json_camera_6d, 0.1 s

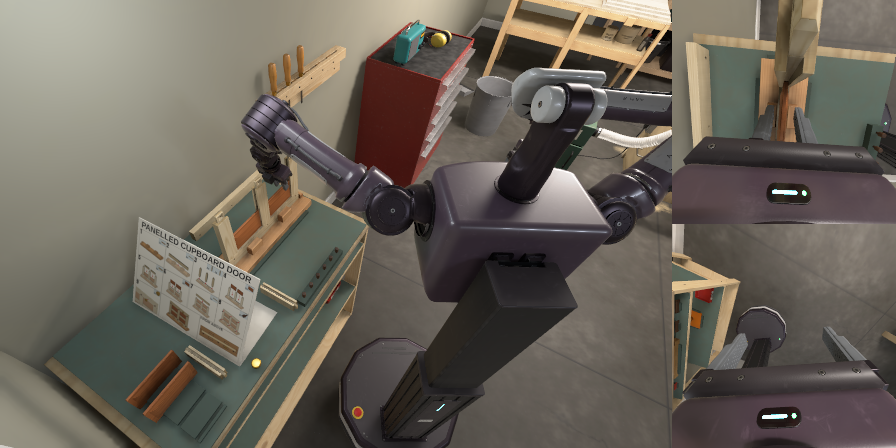R 597 -159 1116, -5 65 76, 100 3 4, 110. L -198 -142 1251, 11 41 91, 86 41 -29, 28. Base. Camera 1050, 5 -64 -76
{"right": {"position": [0.597, -0.159, 1.116], "rotation": [-0.003, -0.763, 0.646, 0.999, 0.029, 0.040], "gripper": 0.110}, "left": {"position": [-0.198, -0.142, 1.251], "rotation": [0.493, -0.814, 0.309, 0.863, 0.413, -0.290], "gripper": 0.028}, "base": [0.000, 0.000, 0.000]}

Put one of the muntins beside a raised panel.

{"right": {"position": [0.597, -0.159, 1.117], "rotation": [-0.003, -0.763, 0.647, 0.999, 0.030, 0.041], "gripper": 0.110}, "left": {"position": [-0.188, -0.154, 1.228], "rotation": [0.465, -0.822, 0.328, 0.879, 0.385, -0.280], "gripper": 0.028}, "base": [0.000, 0.000, 0.000]}
